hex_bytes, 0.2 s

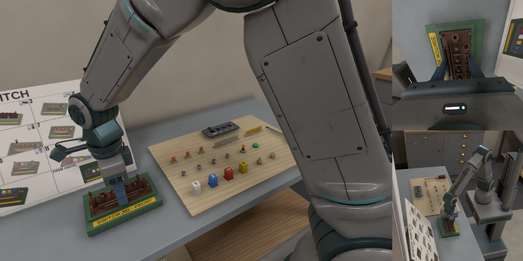R -202 376 371, 0 100 0, -48 0 88, 54. Camera 1270, -2 49 87, 100 4 0

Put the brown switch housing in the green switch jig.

8077FC80D8008008005FA
